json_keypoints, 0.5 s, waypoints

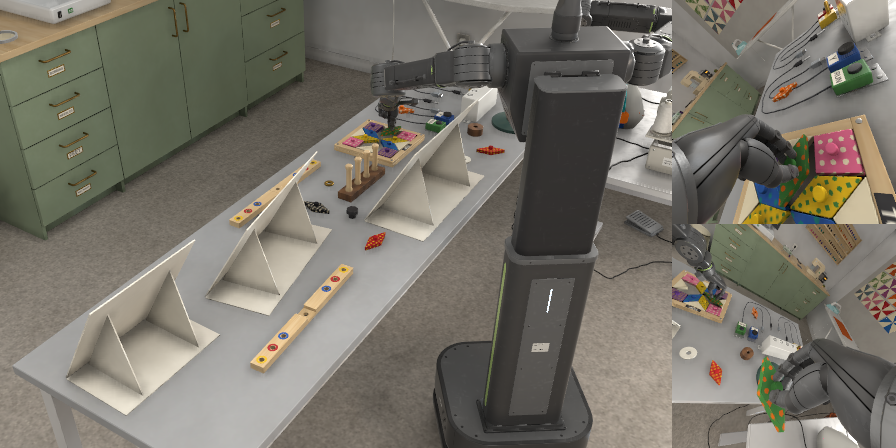R 492 -110 337, 0 0 -100, 91 42 0, 9, tips 13 27 105, 20 49 105, 6 48 105, -9 35 51, -18 34 46. L 638 336 58, 0 0 -100, -100 4 0, 8, tips 13 -28 105, 21 -47 106, 5 -50 106, -9 -34 51, -18 -34 47. Base. Camera -1682 614 1249, 82 -3 -56, -4 -100 -1
{"right": {"points": [492.6, -109.4, 457.0, 479.4, -115.7, 337.0, 505.5, -103.5, 337.0], "thumb": [13.1, 27.5, 104.5], "index": [19.8, 49.3, 105.4], "middle": [5.6, 48.4, 105.2], "ring": [-8.8, 34.6, 50.6], "little": [-17.8, 34.0, 45.8]}, "left": {"points": [637.9, 335.8, 178.1, 624.1, 336.3, 58.1, 651.8, 335.2, 58.1], "thumb": [12.8, -28.3, 104.9], "index": [20.5, -47.3, 105.8], "middle": [5.3, -49.9, 105.8], "ring": [-8.8, -34.1, 50.9], "little": [-18.0, -33.6, 46.5]}, "base": [0.0, 0.0, 0.000]}

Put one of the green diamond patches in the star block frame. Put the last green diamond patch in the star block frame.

{"right": {"points": [492.3, -109.0, 457.1, 483.2, -113.6, 337.1, 501.3, -105.1, 337.1], "thumb": [12.6, 31.6, 103.5], "index": [19.5, 47.7, 105.0], "middle": [5.3, 46.2, 104.2], "ring": [-8.9, 34.6, 50.5], "little": [-17.7, 33.6, 46.2]}, "left": {"points": [633.7, 329.5, 166.9, 627.2, 333.4, 46.7, 647.1, 331.9, 47.3], "thumb": [13.5, -34.5, 102.7], "index": [19.5, -44.3, 104.9], "middle": [5.2, -46.2, 104.3], "ring": [-8.9, -34.2, 50.6], "little": [-17.6, -33.7, 46.6]}}
